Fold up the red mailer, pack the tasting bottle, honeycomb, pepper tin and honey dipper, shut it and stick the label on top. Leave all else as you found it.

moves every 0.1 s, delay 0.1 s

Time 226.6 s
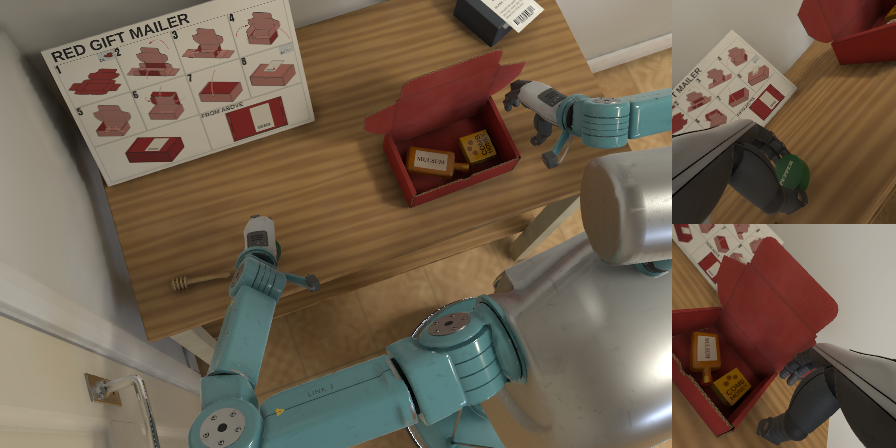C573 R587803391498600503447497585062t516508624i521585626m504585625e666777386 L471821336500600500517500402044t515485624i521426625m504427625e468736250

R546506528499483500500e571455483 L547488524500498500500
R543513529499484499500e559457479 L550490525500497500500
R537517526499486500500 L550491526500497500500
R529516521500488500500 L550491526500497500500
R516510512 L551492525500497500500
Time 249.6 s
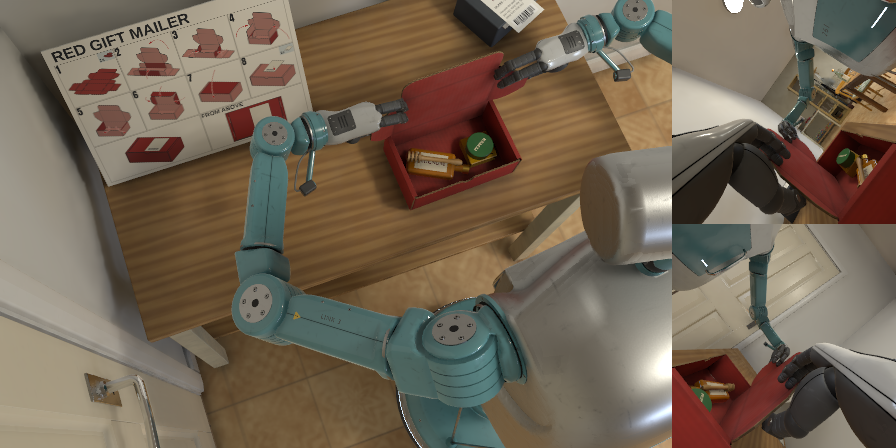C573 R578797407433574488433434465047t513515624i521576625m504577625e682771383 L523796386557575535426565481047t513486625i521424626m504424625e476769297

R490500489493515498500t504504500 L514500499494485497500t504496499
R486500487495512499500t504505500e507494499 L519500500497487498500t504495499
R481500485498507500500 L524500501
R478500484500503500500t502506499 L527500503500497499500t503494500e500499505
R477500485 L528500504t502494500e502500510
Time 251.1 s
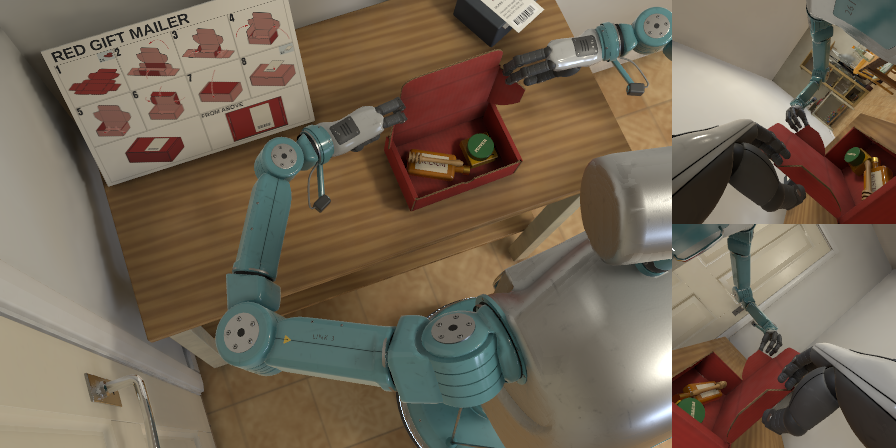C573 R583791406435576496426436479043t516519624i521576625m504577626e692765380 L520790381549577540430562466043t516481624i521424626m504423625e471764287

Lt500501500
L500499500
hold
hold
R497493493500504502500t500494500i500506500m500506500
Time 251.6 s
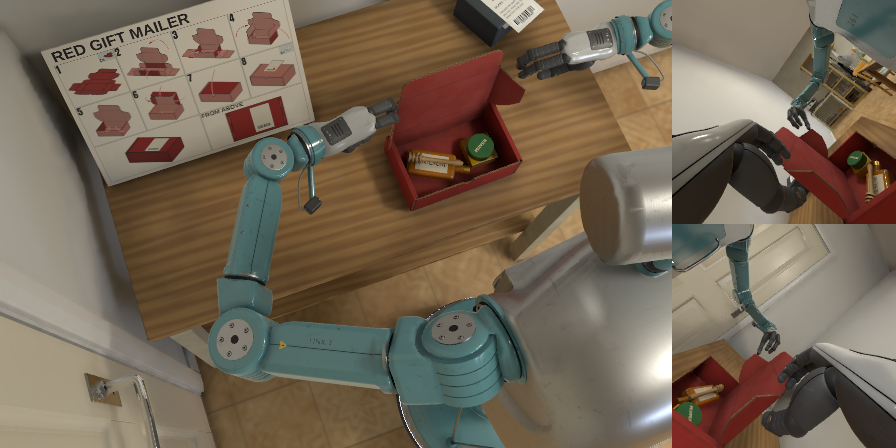C573 R586787406435576496426436479044t515517624i521576625m504577625e695762379 L518786380549577540430562466045t515483624i521424626m504423625e469762285

R494486486499509505500t500488500i500511500m500511500
R489482480498513507500t500488500i500512500m500512500
R484481480498515508500
R480484484498514507500
R478488489498512506500
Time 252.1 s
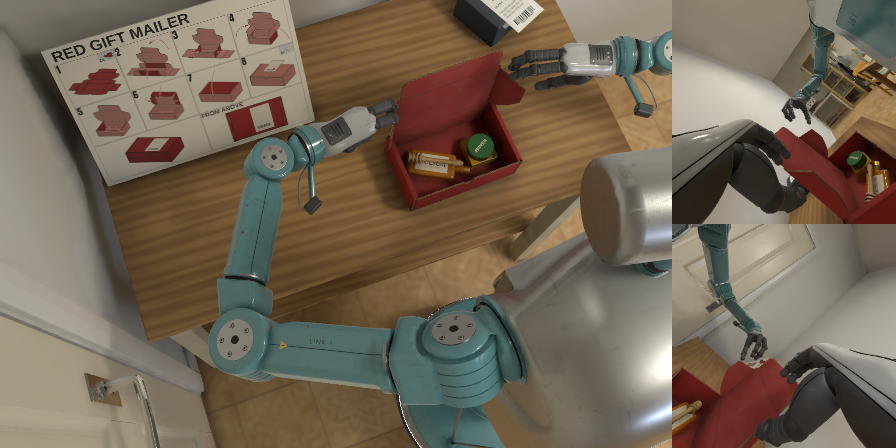C573 R581779398429570507430429494068t515505624i521589625m504589625e699759376 L518786380549577540430562466045t515483624i521424626m504423625e469762285

R477490492498511506500e488478521
R474491493497513507500e479482525
R469495494496516506500
R467500498497516505500
R469502503497513504500
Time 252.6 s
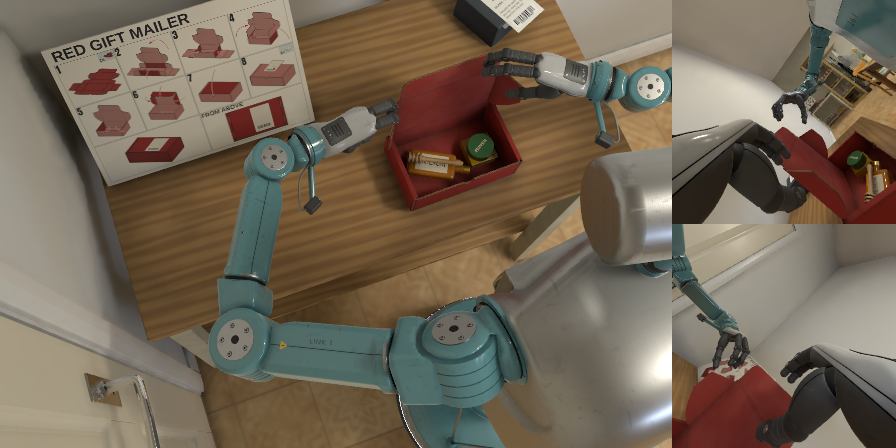C573 R567775395425562521439422514069t515505624i521589625m504589625e691751387 L518786380549577540430562466045t515483624i521424626m504423625e469762285

R473503510498509503500
R478505516
R484510516500502501500
R490515513
R495518507
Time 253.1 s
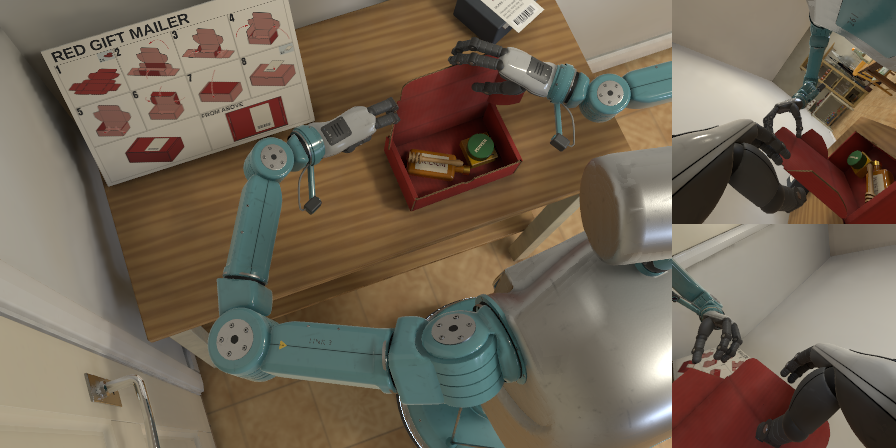C573 R555778401425560528444420522069t515505624i521589625m504589625e676757393 L518786380549577540430562466045t515483624i521424626m504423625e469762285

R499517503
R500512500
hold
hold
hold
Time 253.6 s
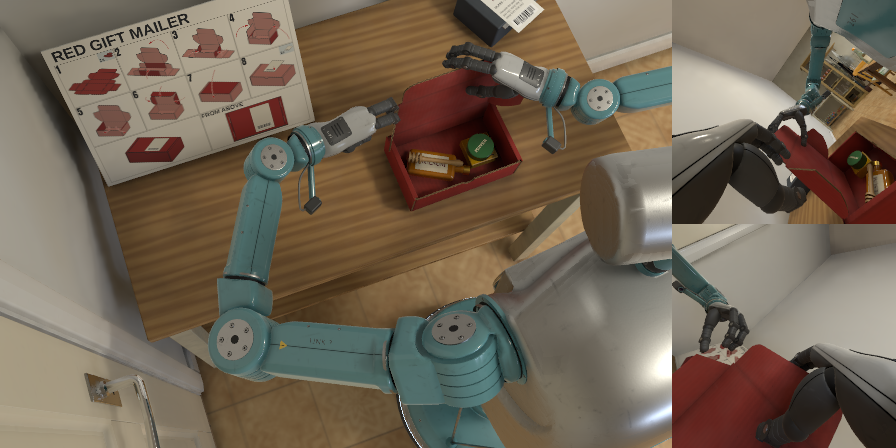C573 R554784402425560528444420523070t515505624i521590625m504589625e675762392 L518786380549577540430562466045t515483624i521424626m504423625e469762285

hold
hold
R500499501
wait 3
R501499500503494500500
R503499499506489501500
R505501495510487502500
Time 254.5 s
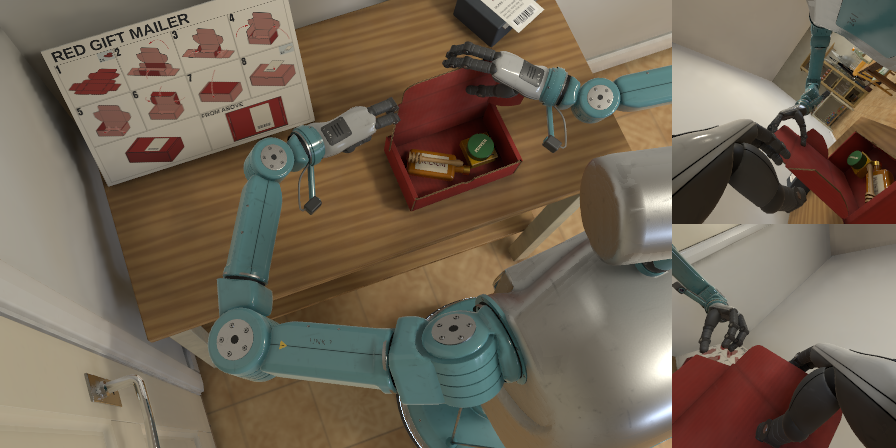C573 R554783402424559527444420520070t515505624i521589625m504589625e675761392 L518786380549577540430562466045t515483624i521424626m504423625e469762285

R506502491512488504500
R506503491513490504500t498500500e508518486
R506504492513491504500e505501497
R505504491513491504500t496500500e501489505
R505505489515489504500t495499500i501497500
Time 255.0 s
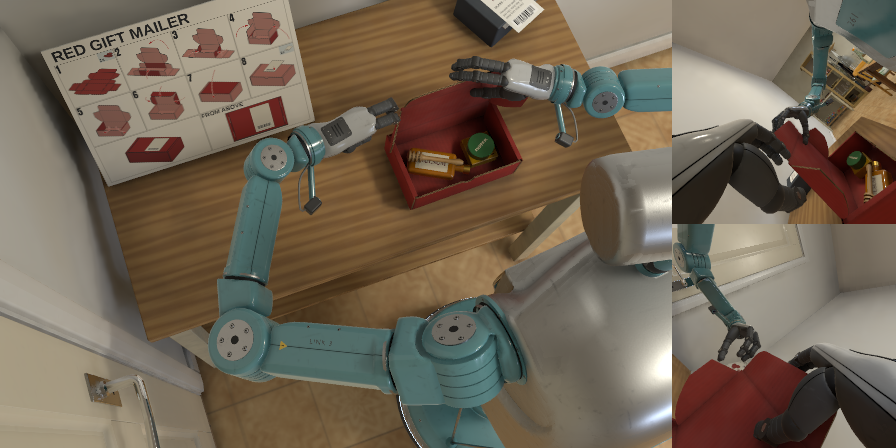C573 R557783398416550523447415492071t518505624i521591625m504589625e680767386 L518786379549577540430562466045t515483624i521424626m504423625e469762285

R505506488516488504500i501496501
R505508488517488504500t494499500
R505509488518489504500t493500500i501496501
R503511488519492504500t493499500
R502513488519494505500i502495500
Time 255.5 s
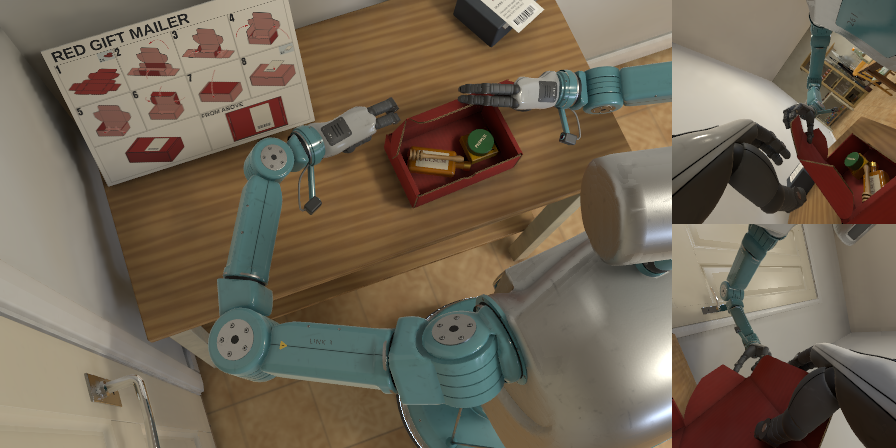C573 R559786392410539519457419461070t516505625i520591625m504589625e679760390 L518786380549577540430562466045t515483624i521424626m504423625e469761285

R501514487520496506500
R501515488520498505500t499500500i501498500m500499500
R501514490520501503500t502505500i501498500m500498500
R502514492520505502500t503509500i501496501m500496500
R503515493520507502500t503507500i501496501m500498500
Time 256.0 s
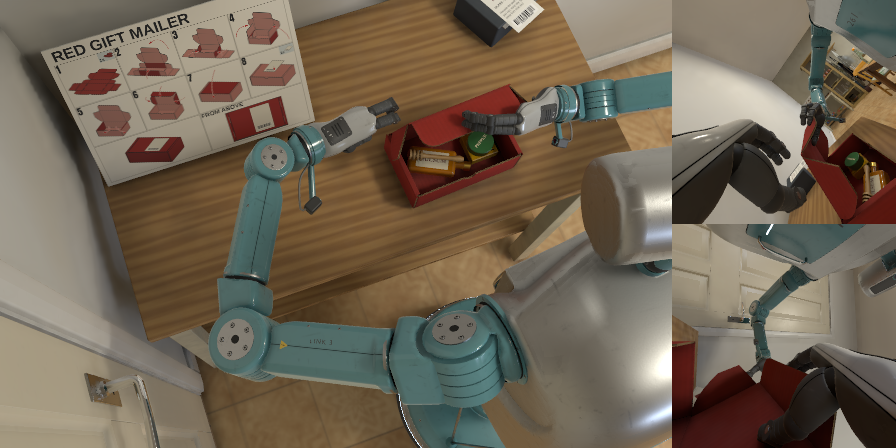C573 R560791387406524525465433434068t513505625i520589625m504589625e678764389 L518786380549577540430562466045t515483624i521424626m504423625e469761285

R504516495518508502500t501496500i501501500m500502500
R504518499516509502500i502502499e503516488
R503519504513511501500i502502499e502517488
R501516510505512498500i503499500 L500500500
R500510510500510496500
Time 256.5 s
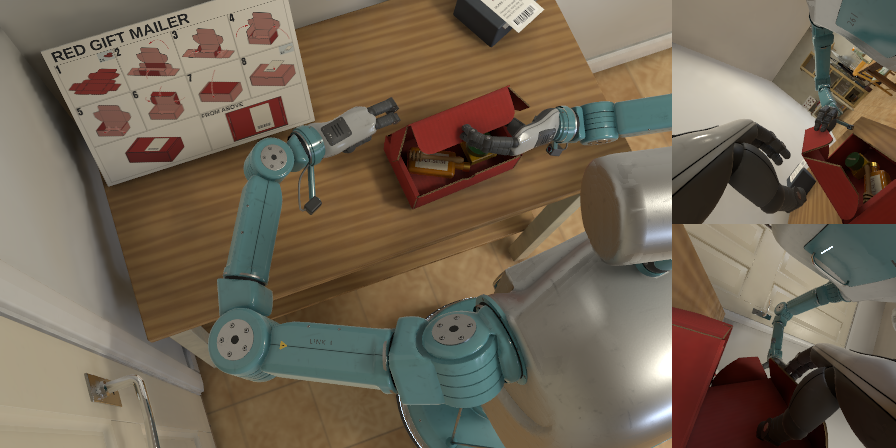C573 R562799387411510544456453423070t515505625i520592625m504589625e680773383 L518786379549577540430562466045t515483624i521424626m504423625e469762285

R500502502501502499500i502495501
R501495493502493503500i502494501
R500489490498489502500i501494501
R498486492492489500500i501495501
R496484497487491499500i499499500
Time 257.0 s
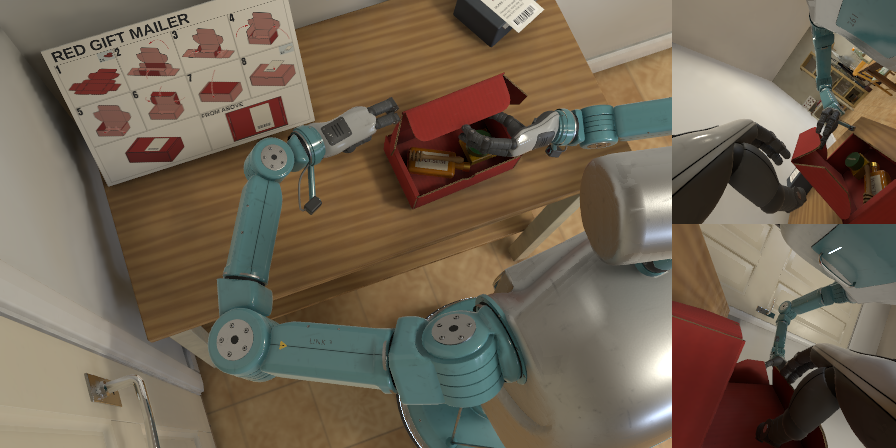C573 R562799387411511544457453423070t515504625i522589625m504590625e680772383 L518786380549577540430562466045t515483624i521424626m504423625e469762285

R496485501485492498500i499501500
R496486503484492498500
R499488500485493498500i499502500
R506491488488495499500
R514494476493497499500
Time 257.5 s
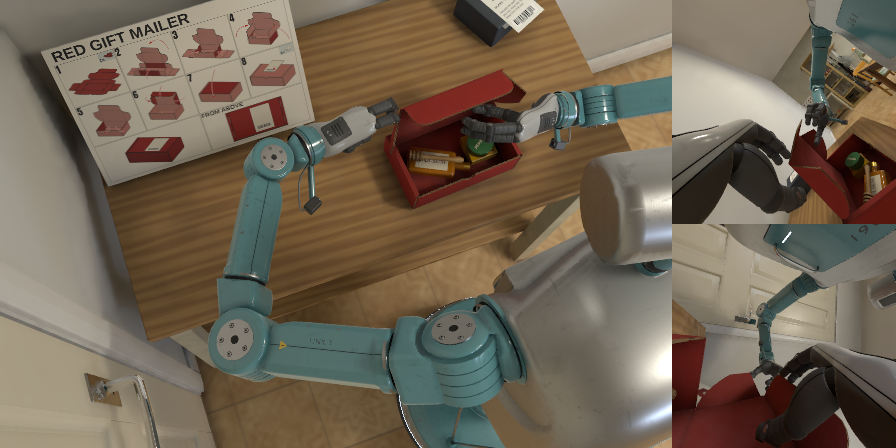C573 R560792386406523526466436432070t515504625i521589626m504590625e678765389 L518786380549577540430562466045t515483624i521424626m504423625e469762284

R520496467
R519497468499499500500e519498489
R512498481
hold
R500500499
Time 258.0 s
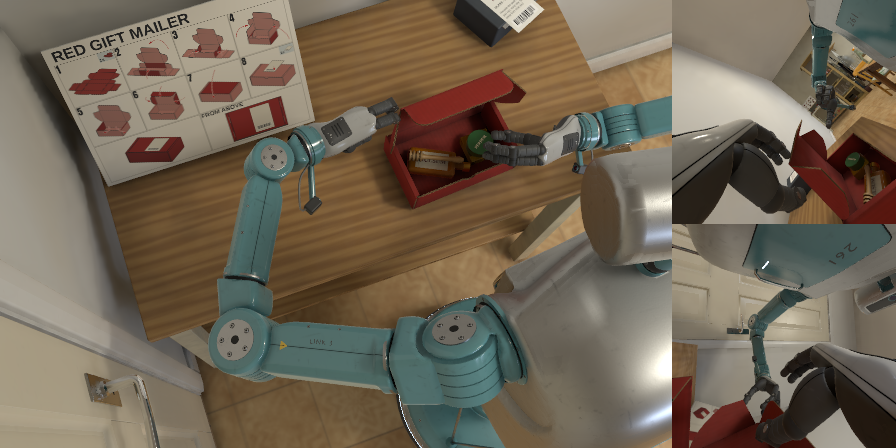C573 R568790373406525522467431435070t515504625i521589626m504590625e686764385 L518786379549577540430562466045t515483624i521424626m504423625e469761284

hold
R500500500t500499500m500499501 Lt500501500i500499499
R504499503497501498500t500503500i500497500m500495501 L499500502496498498500t500505500i500494499m500495500
R509497507492501496500m500495500 L498501504489495495500
R515494511488501494500i500497500m500495500 L498501505485493493500i500496500
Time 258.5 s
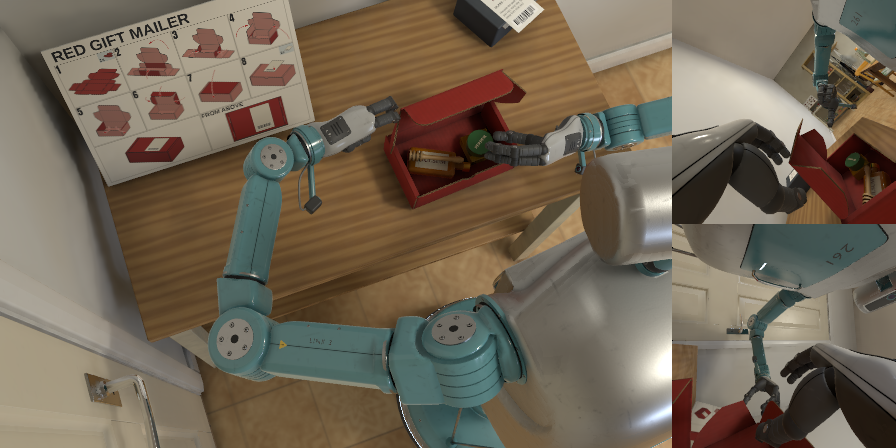C573 R569790374406527521465430437068t515505625i521588626m504587626e687763385 L518786380550578538432562462049t515485624i521421625m504421625e469761285

R519492514485501493500t500503500i500496500m500496500 L498501506484492492500t500502500
R520491516484502492500t500503500m500497500 L497501506484492492500
R520492516483502491500i500496500 L498502506483492493500
R520492516483502491500t500503500 L498501506484492493500
R519492518483502491500t500501500i500499500m500499500 L498501506484492493500
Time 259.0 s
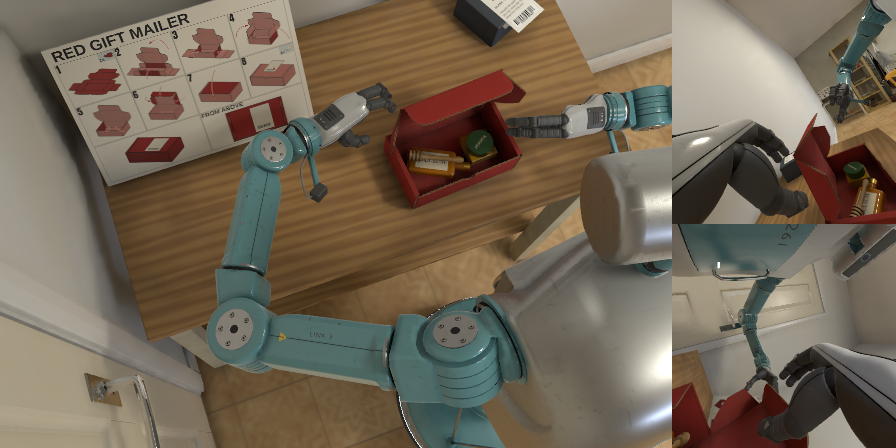C573 R579786381412545514453422459058t515509625i521583626m504582626e695753383 L517787382557580522447555436055t515488624i521418625m504418625e469759288

R516492520483502491500t500499500 L497502505484492492500e498492506
R513493521483502491500t500500499i500499500 L497502505484492492500
R511494522483502491500t500507499i500495499m500498499 L497501504488494495500
R511494523483502491500t500500499i500500499m500501500
R510495524483502491500t500501500i500501500m500501500
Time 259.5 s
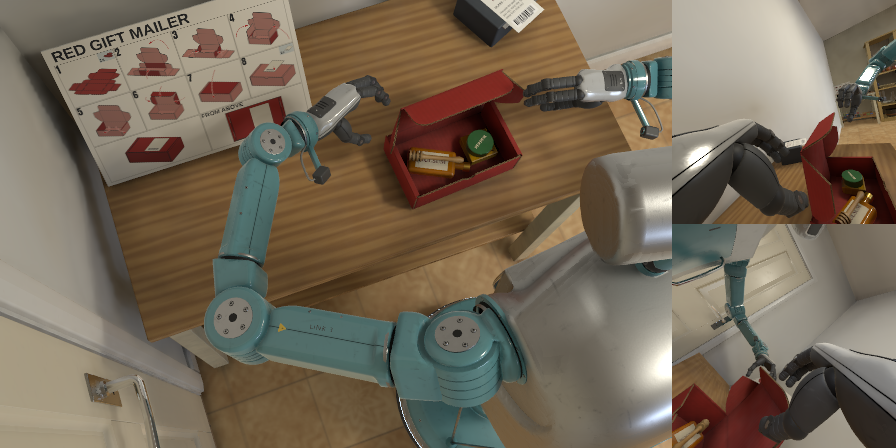C573 R587783391421561501439422485053t515513624i521580625m504581625e701743381 L516788384564576510462542418055t515488624i521418625m504418625e468756290

R508496523483502491500
R503499522483502491500
R498502521483502490500e486484514
R494505521483502490500e480484518
R491506521483502490500e477485519
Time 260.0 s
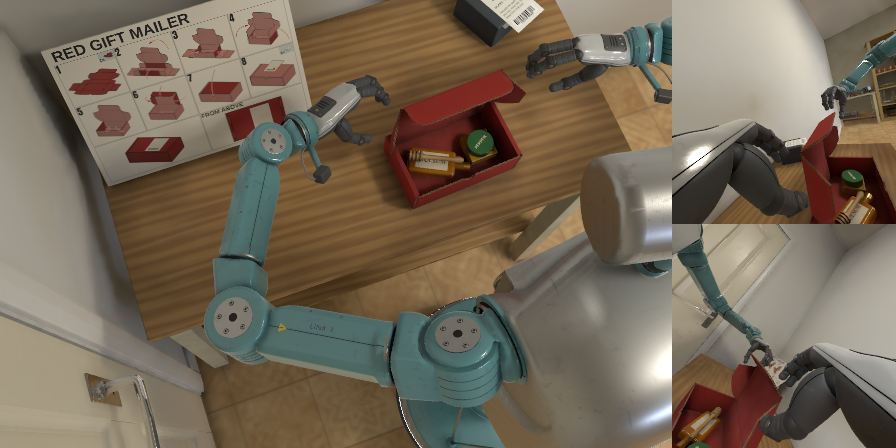C573 R589783402432571483427432509055t515512624i521582625m504582625e698735384 L516788384564576510462542418055t515488624i521418625m504418625e468756291

R489508521484501490500e476489518
R488508521484501489500e475491517
R489507518486502490500e476494515
R491506515488502492500e481496511
R495504510492501495500e487498507
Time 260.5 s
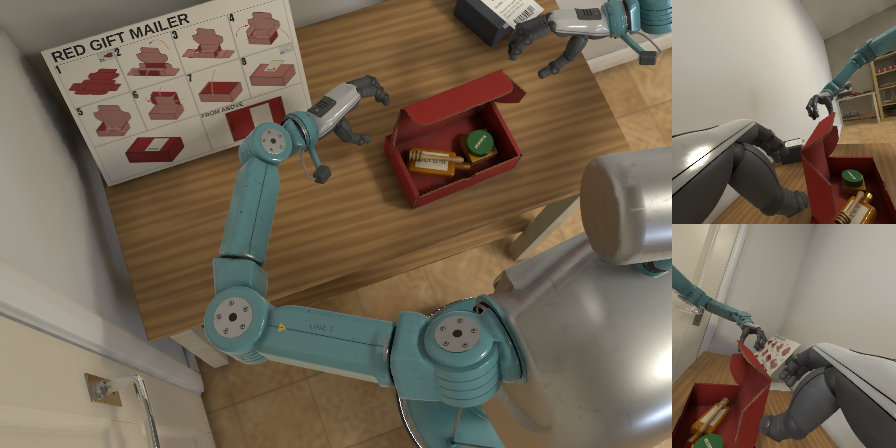C573 R584787412446575463416453528055t515512624i521582625m504582625e684729394 L516788384564576510462542418055t515488624i521418625m504418625e468756291

R498502505
R500501501
hold
hold
R495504496 L506505502
R490509493 L512509503
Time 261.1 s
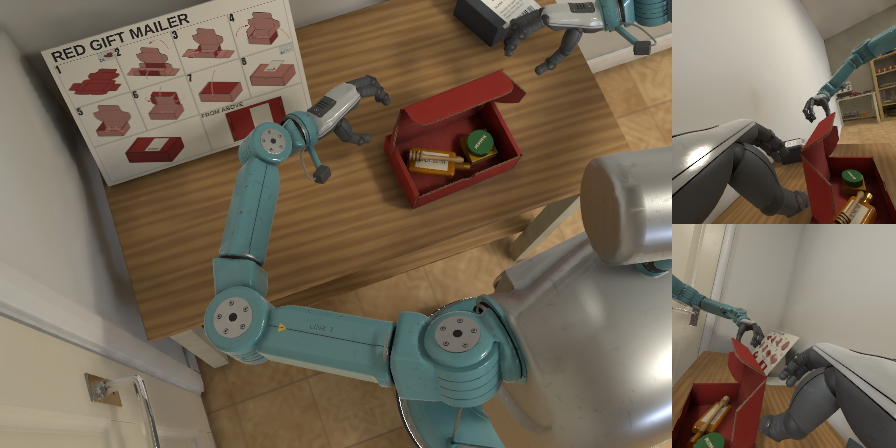C573 R584788413447575461415456530055t515512624i521582625m504582625e682729395 L516788384564576510462543418055t515488624i521418625m504418625e468756291

R486513491 L516512504
R485512491499501500500 L517512505500499499500
R485510489498505501500 L519510504500496498500
R485507488497508502500 L520508503499493497500
R485506487498507502500 L521505503499494497500
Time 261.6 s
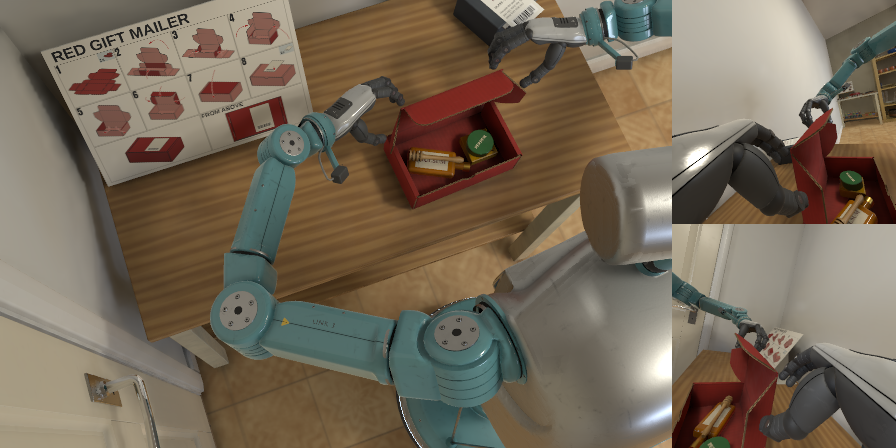C573 R577793409446574461416456533055t515512624i521582626m504582625e679734396 L524793386564576511464543417055t515488624i521418625m504418625e470759293

R484505488500504501500 L520505503501497499500
R487506488504499502500 L517506500505501501500
R493507487509496504500 L513507496509504504500
R499508486513495506500 L510508491513505506500
R504509485515494507500 L509509487515506506500e503513487
